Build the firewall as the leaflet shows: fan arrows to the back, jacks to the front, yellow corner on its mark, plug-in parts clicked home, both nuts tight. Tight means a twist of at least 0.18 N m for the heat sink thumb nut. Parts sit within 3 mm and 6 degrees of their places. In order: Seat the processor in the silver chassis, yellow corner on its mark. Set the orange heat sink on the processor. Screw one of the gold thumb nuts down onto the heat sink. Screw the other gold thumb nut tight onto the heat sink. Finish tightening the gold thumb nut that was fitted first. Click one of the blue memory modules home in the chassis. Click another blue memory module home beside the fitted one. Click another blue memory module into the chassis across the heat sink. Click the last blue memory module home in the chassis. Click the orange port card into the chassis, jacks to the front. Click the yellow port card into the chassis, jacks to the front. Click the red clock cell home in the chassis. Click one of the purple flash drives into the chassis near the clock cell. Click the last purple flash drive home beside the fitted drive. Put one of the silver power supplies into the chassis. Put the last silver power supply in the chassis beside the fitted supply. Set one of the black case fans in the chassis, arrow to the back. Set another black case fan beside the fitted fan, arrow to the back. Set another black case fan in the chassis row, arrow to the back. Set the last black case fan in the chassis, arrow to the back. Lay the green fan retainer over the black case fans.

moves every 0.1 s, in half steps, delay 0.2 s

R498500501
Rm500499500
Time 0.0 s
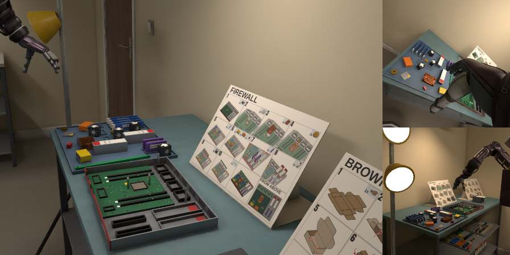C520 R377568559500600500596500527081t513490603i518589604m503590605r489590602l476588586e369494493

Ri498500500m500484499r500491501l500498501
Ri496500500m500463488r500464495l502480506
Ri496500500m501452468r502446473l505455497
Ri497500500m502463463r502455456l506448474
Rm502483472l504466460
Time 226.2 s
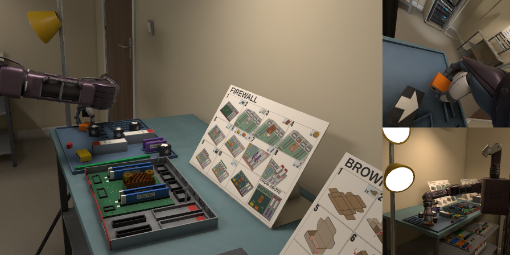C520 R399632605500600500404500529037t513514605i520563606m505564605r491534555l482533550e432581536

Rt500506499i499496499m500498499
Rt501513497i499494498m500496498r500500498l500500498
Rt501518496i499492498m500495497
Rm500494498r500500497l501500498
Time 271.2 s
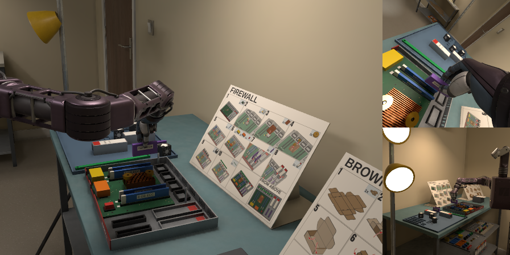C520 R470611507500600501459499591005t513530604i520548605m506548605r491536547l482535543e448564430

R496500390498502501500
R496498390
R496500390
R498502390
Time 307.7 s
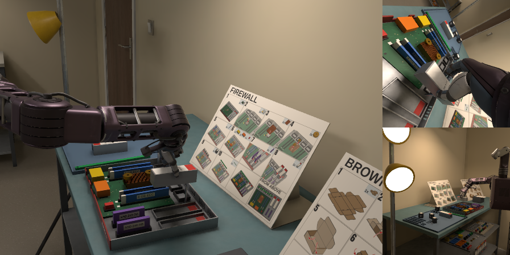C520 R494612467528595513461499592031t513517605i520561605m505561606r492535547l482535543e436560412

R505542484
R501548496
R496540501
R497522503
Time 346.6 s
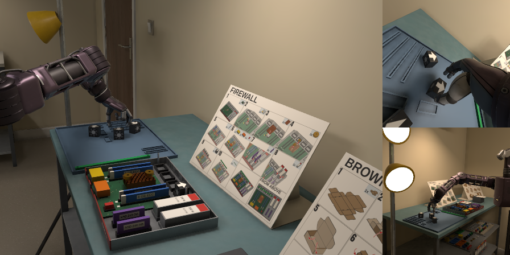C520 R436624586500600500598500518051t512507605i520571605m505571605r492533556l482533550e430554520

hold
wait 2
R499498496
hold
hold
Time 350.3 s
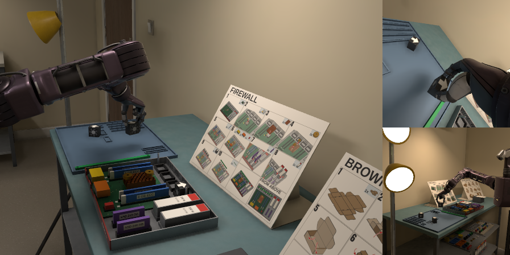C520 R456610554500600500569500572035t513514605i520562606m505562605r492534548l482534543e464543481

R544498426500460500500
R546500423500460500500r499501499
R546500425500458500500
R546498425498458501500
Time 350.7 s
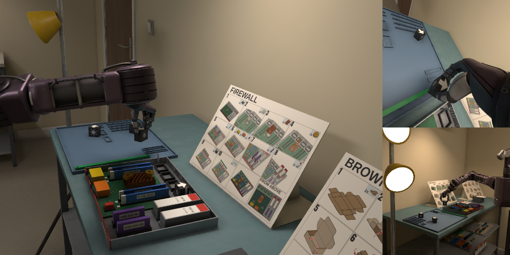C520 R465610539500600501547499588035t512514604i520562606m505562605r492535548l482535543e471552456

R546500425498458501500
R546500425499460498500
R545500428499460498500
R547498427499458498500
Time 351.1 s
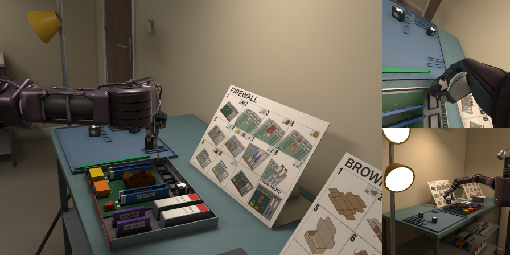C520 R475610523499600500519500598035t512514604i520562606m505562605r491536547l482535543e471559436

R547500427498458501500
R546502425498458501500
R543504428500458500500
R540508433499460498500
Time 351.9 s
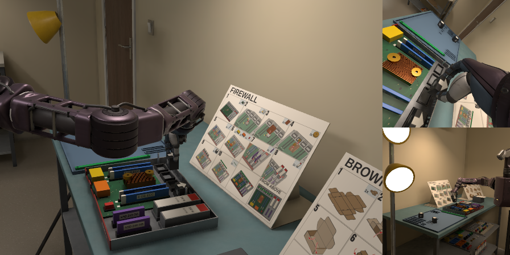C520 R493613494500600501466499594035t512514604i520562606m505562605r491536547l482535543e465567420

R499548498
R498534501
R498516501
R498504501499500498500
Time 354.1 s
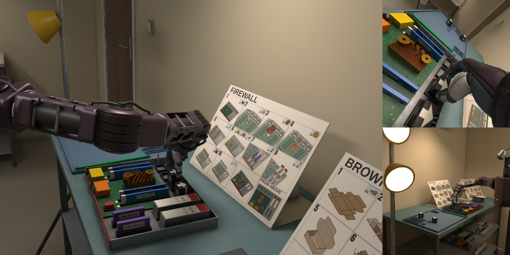C520 R494625494499600500460499592035t512514604i520562606m505562605r491536547l482535543e467567422

R498512501
R498508501
R498504501
hold
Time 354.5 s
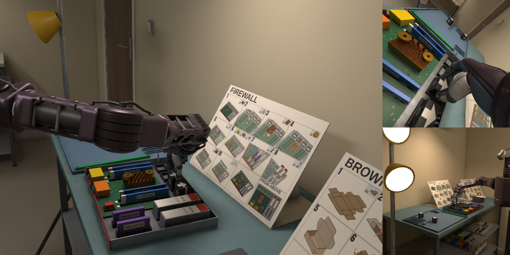C520 R494628494499600501460499592035t512514604i520562606m505562605r491536547l482535543e467567423

hold
R498500501t500509499i500496499m500496499
Rt500501500i500499500m500499500
R498498501t500498500i500502500m500502500
R498494501t500496500i500504500m500504500
R498474501t500494500i500509500m500508500r500500501l500500501
R497456503t500499500i500503500m500503500r500498502l500500502
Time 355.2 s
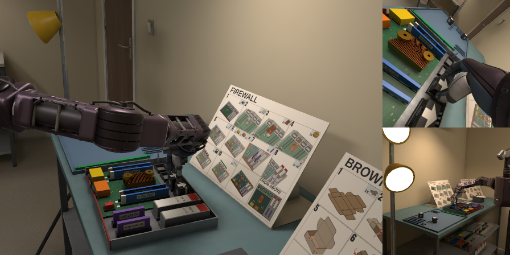C520 R494628494499600501460499592039t512512604i520563606m505563606r491536547l482535543e467567423

R491454513498504501500t500497500i500506500m500506500r500498505l501498504
R486462529499510502500i500503500r500500504l500499503
R475472556497516505500i500503500r500500503l501498504
R467482577497520505500m500501500l500499503
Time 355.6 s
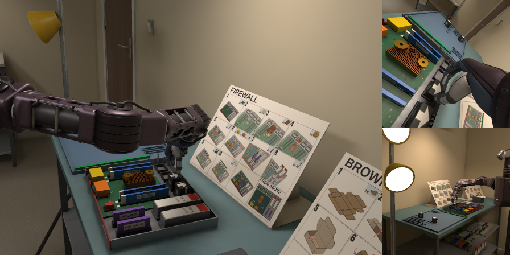C520 R493620495499600500462500592049t512509605i520570606m505569606r491534550l482534546e467566422

R460490594498522507500r500500502
R456494603498524507500
R456498603498526507500r500500502l501500501
R456498603499526509500
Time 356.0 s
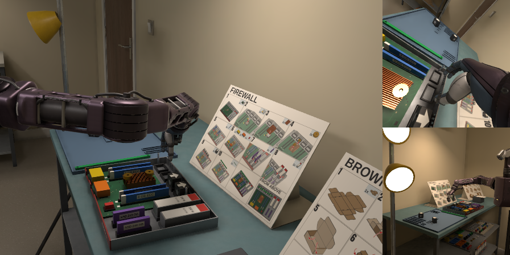C520 R487617511494600499475500597052t512507604i520572606m505572606r491534553l482533549e469563429

R456498603500526508500
R456500603500526508500r500500501
R454500604500526508500
R456500603500526508500e493478592
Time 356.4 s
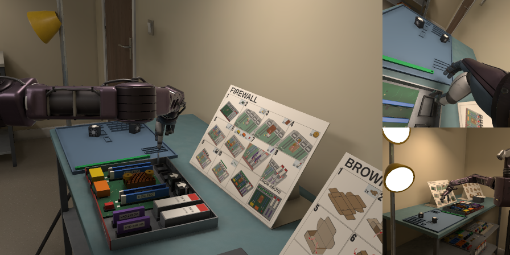C520 R478617532489599499493500600052t512507604i520572606m505572606r491534555l482533550e472559445

R456498601502526506500e486476592
R456498601502526506500e481486596
R456498601502526508500e476496593
R456500601502526508500e470500593
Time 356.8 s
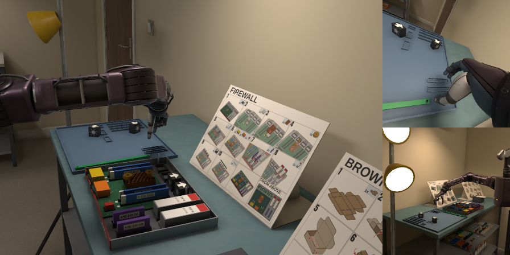C520 R470617554483599502511500599052t512507604i520572606m505572606r491534555l482533550e471555464

R458498601502526508500e462500595
R456498601502526508500e454502596
R456500601504526507500e446504592
R457504599504526505500
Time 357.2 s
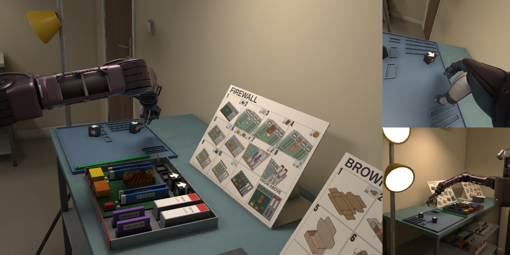C520 R461617575478597506528501596052t512507604i520572606m505572606r491534555l482533550e465554484

R460508594504526505500
R462514587504524505500
R470520566506520505500
R481522541503514503500
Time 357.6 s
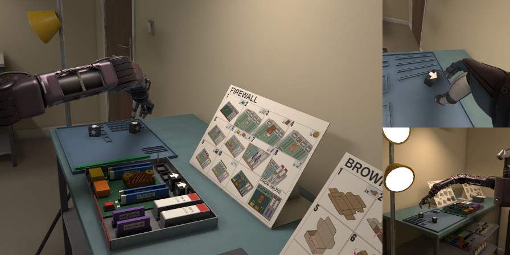C520 R453619596474596512545501589052t512507604i520572606m505572606r491534555l482533550e453557502

R493518519502508501500
R497510505
R499504498
hold
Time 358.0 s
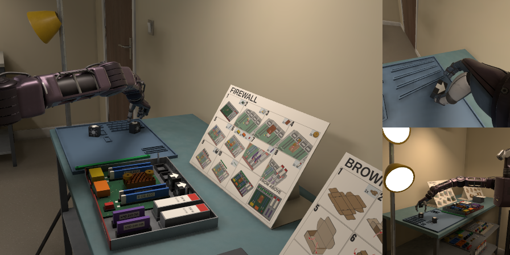C520 R449623604473595516552500585052t512507604i520572606m505572606r491534555l482533550e444563512

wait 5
R499498496
hold
R498498499
hold
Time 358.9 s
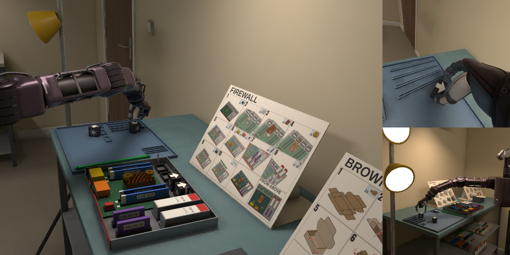C520 R450623603473595516552500585052t512507604i520572606m505572606r491534555l482533550e444563511

hold
R498506499
R496514499499502498500
R496520499
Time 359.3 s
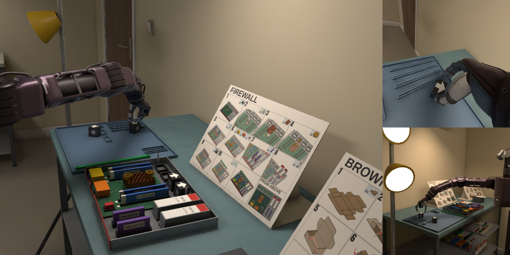C520 R450623603473595516552500585052t512507604i520572606m505572606r491534555l482533550e444563511

R498518501t500505500i500496500m500495500
R498514499
R498510499m500495500
Rt500504500i500495500m500495500
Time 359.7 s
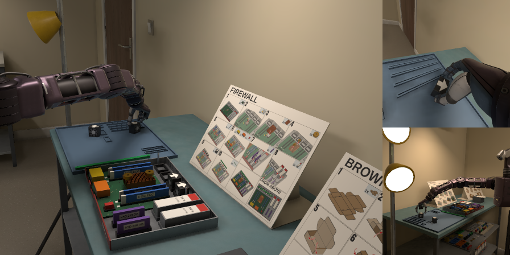C520 R450627604474595516553500585051t512508605i520571606m505571606r491534555l482533550e443565512

R498502499t500504500i500495500m500494500
Rt500504500i500495500m500494500
Rt500499500i500494500m500499500
Rt501500500i500499500m500499500
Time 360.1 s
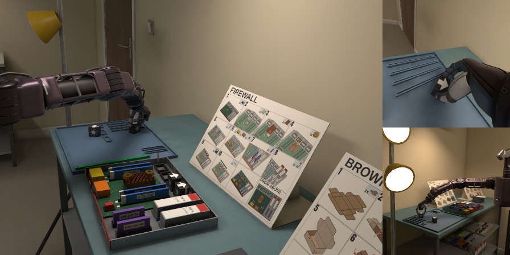C520 R450628603474595516553500585039t512513605i520565606m505564606r491534555l482533550e443566512

Rt501507499i500497499m500496498
Rt501515498i500495499m500493498r500500498l500500498
R498486499500498500500t501518496i499492498m500491497
R498460499500494500500t501517497r500500498l501500498
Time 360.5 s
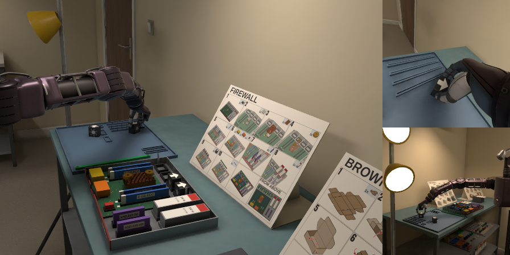C520 R450628603474595516553500585038t513513605i520563606m505563606r491534555l482533550e443566512

R502438487500490500500t501517496i499491498m500490497r500500498l501500498e520460483
R510428470500484500500r500500498e538454466
R521434446500480500500r500500498l500500498e556458445
R531448424500476500500e567466425
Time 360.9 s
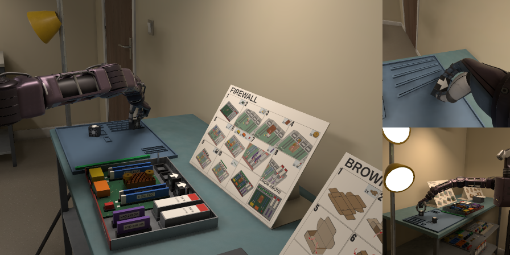C520 R450622603474595515550500587035t513515604i520562605m505562605r491534553l483533548e445562511

R537468407500474500500m500491498r500500498l500500498e570480414
R538480398501472502500e568496406
R539490396499472502500
R539496394498472501500t500517497r500501498l500501498
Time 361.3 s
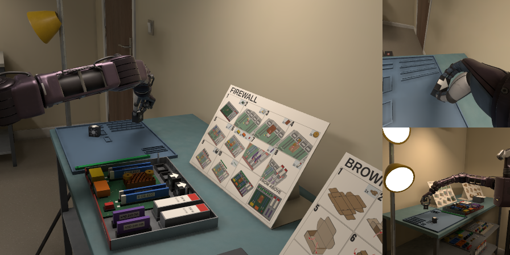C520 R456612589472595511536500593035t513514604i520562605m505562605r492534551l482533546e457555497

R541500393498472501500
R539500396500472500500
R541500395500472500500
R541500395498472501500r500501499l500501499
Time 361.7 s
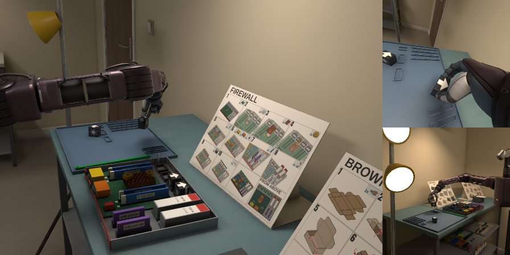C520 R464610568470595505517500598035t512514604i520562605m505562606r492534548l482534544e468557477

R541498393498472501500e513510425
R541500393498470501500
R539500396499472502500
R541500395499472502500
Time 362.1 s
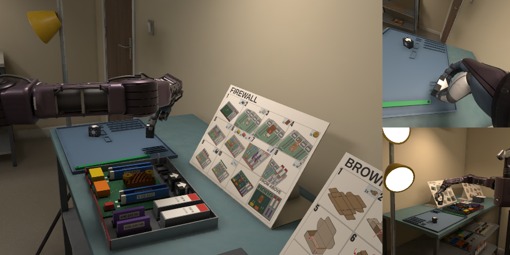C520 R473610546470595499498500600035t512514604i520562605m505562606r492535547l482535543e472561460

R542500397500472500500
R540504398500472500500t502518497r500501500
R537508403498474501500
R532514419498478501500
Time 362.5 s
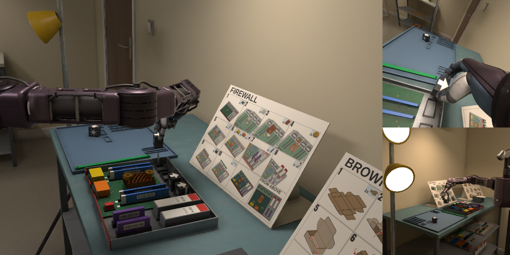C520 R481610525470595494479500598035t512514604i520562605m505562606r492535547l482535542e472563447

R522524441498484501500
R511534467498490501500e499502498
R502542487
R499546498
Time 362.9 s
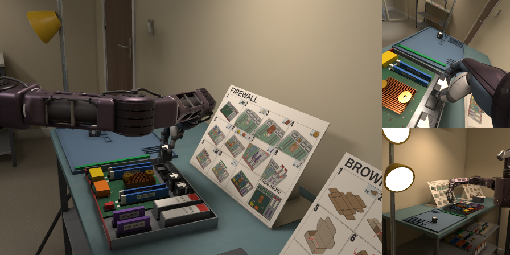C520 R487613508471595489464500593035t512514604i520562605m505562606r492536547l482535542e472565440

R498540501499500498500
R498524501
hold
R498500501
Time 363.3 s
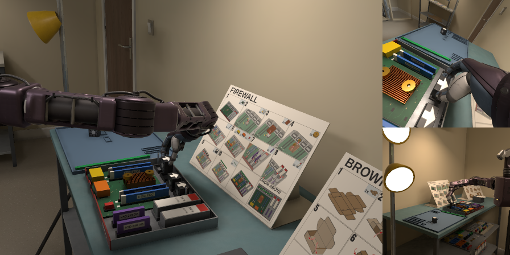C520 R488622507471595488462500592035t512514605i520562605m505562606r492536547l482535542e472566441

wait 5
R496498501
hold
hold
hold
hold
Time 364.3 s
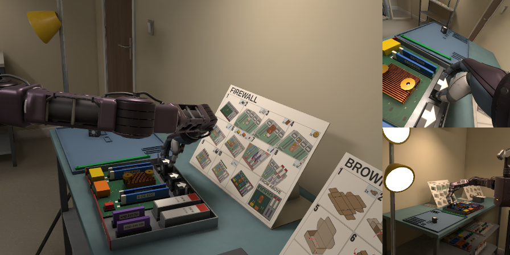C520 R488623507472595488462500592035t512514605i520562605m505562606r492536547l482535542e472566442

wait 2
R498502501500498500500
R501506502502498499500
R501508504501496498500
R501510502
R498510501
R498510501502500499500
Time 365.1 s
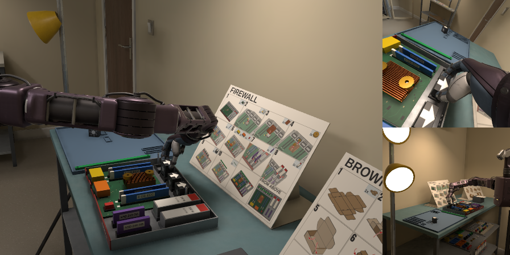C520 R489625507473595488460500592035t512514605i520562605m505562606r492536547l482535542e472567443

R498510501
R498512501t503518496i499492499
R498512501
R498508499
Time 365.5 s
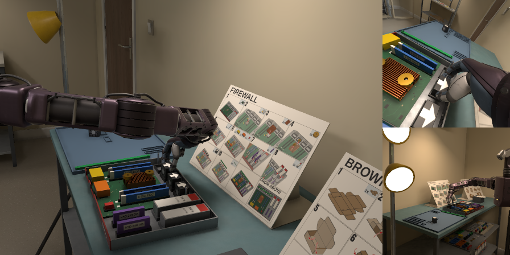C520 R489627507473596489460499592035t513514605i520562605m505562606r492536547l482535542e472568443

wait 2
Rt500513498i500493499m499493498
R496498501t500504500i500498500m500497500
Rt500499500i500501500m500501500
R498494501t500497500i500503500m500503500
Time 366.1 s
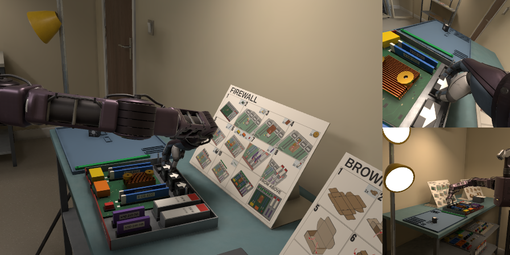C520 R489629507473596489460499592035t514515604i520562605m505562606r492536547l482535542e472568444

R498474499t500496500i500505500m500505500
R496454501t500499500i500502500m500503500r500500501l500500501
R486450510499502498500t500501500m500501500r500498502l501498502
R473460523501506498500i500499500r500499503l500499504
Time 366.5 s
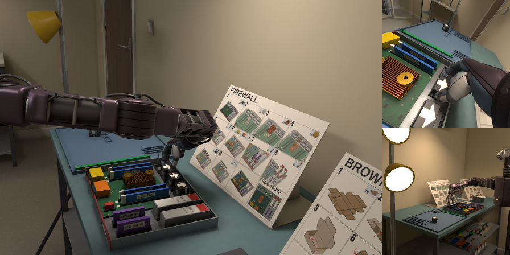C520 R489627508473596489460500592041t514512605i520565606m505565606r492536547l482535542e472568443

R453472546501510496500t499502500r500498505l500499503
R438480563502512493500l500499505
R423488578502514493500r500500503
R416492582504516493500r500500502
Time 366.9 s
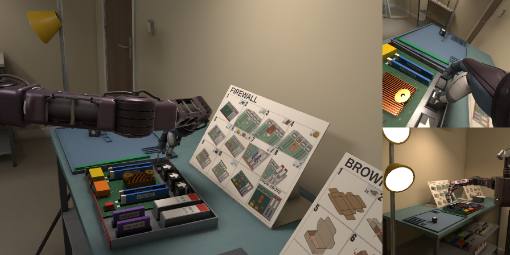C520 R484619512474596490463500593041t514512605i520566606m505566606r492535550l482533546e472565441

R415496584504516493500r500500502
R417498584504516493500l500500501
R417500584501516491500
R416500582501516491500r500500501
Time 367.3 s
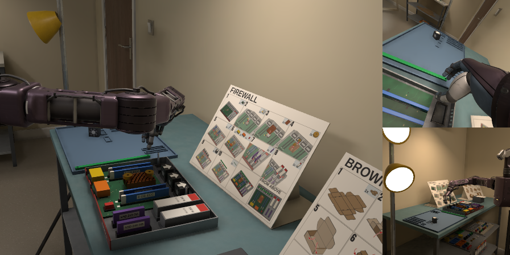C520 R469617529479598494473500596041t513513605i520566606m505566606r492534554l482532549e472565446

R415498584503516491500
R416498582504516493500
R416498582502516493500e477448597
R417498584501516491500
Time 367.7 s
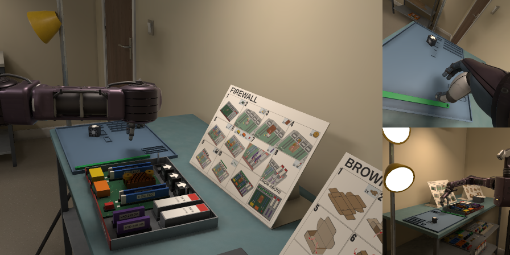C520 R452617546485599497483500599041t513513605i520566606m505566606r492534555l482532550e472563460

R419496583501518489500
R415500584501518491500
R417500584501516491500
R416502582501516491500
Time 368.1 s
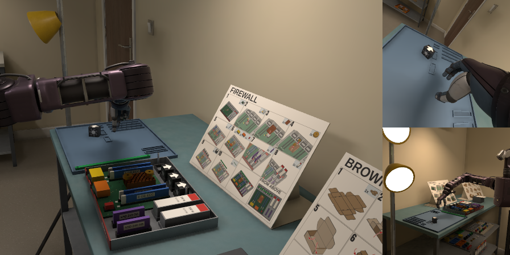C520 R436617564491600499494500600041t513513605i520566606m505566606r492534555l482532550e466556481

R418508579500516492500e427500596
R426514573500514494500
R444522555500512494500
R462526534501510496500
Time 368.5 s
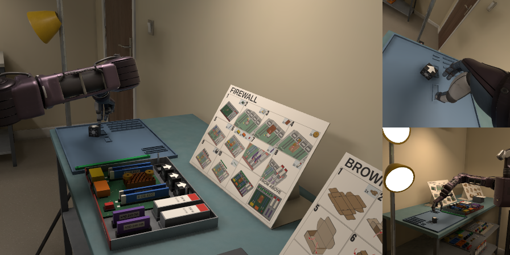C520 R420618581496600500506501600041t513513605i520566606m505566606r492534555l482532550e453556502

R482520516
R493510504
R499504498502500499500
hold
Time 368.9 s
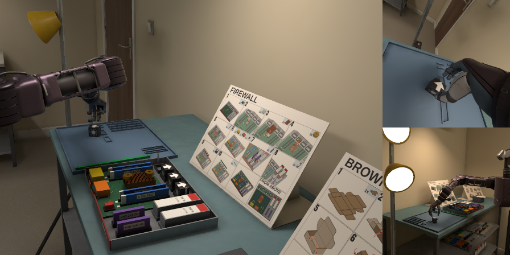C520 R411622590499600499512501599041t513513605i520566606m505566606r492534555l482532550e444559511

hold
hold
R498506501499500498500
R500514500499502498500
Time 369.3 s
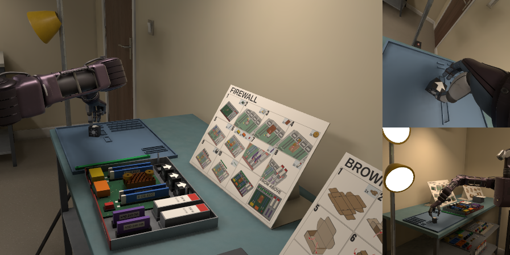C520 R412623590499600500512500599041t513513605i520566606m505566606r492534555l482532550e444559511

R499520498
R498518499
R498514499
R498510499
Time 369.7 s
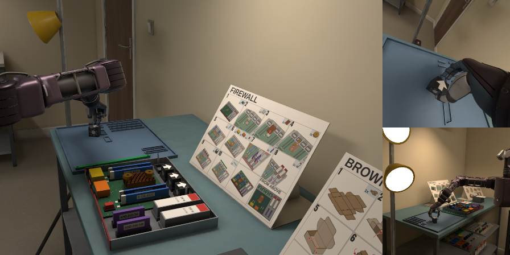C520 R412626590500600500513500599041t513513605i520566606m505566606r492534555l482532550e443561512

R498506499
R498502499
hold
Rt500505500i500494500m500494500
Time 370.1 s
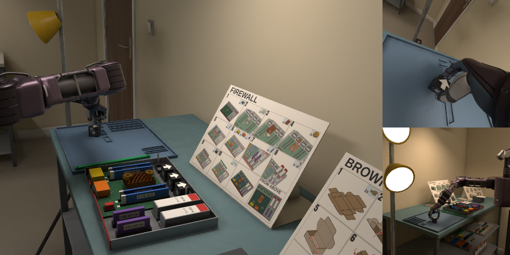C520 R412628590500600500513500599041t513513605i520566606m505566606r492534555l482532550e443562512

hold
Rt500505500i500494500m500494500
Rt500505500i500494500m500494500
Rt500504500i500494500m500494500
Rt500504500i500493500m500494500
